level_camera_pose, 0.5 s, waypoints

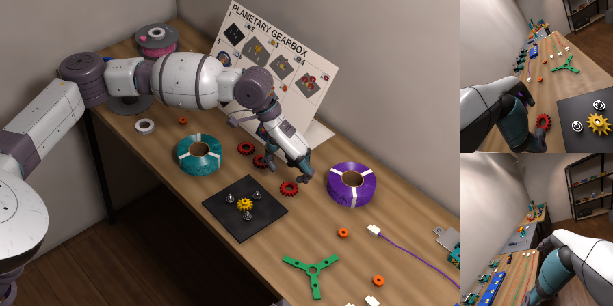R 219 869 325, 65 62 43, 54 2 -84, 119, tips 21 -14 152, 30 130 154, 6 130 155. L 152 1077 952, 3 100 -2, -83 3 55, 36, tips 23 -19 142, 23 -96 142, 9 -55 93. Base. Camera 1143, 0 72 69, 100 0 0
R555717331565562543554502416119t500500500i500500500m500500500 L538769488503600498417503555036t500500500i500500500m500500500 B500500500

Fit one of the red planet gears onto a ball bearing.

L541778489502600499420503560035t500499497i500500499
